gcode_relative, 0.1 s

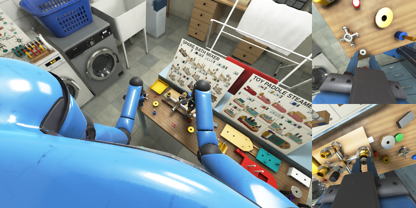R 530 -38 118, 0 0 -100, -50 -87 0, 21. L 463 306 49, -1 0 -100, -76 -65 1, 35. Base. Camera 90 25 868, 44 18 -88, 39 -92 0

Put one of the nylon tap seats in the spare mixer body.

T1 G91 G1 X0.0 Y0.0 Z0.0 A0.0 B0.0 C0.0 S16.1
T2 G91 G1 X0.3 Y0.1 Z-0.3
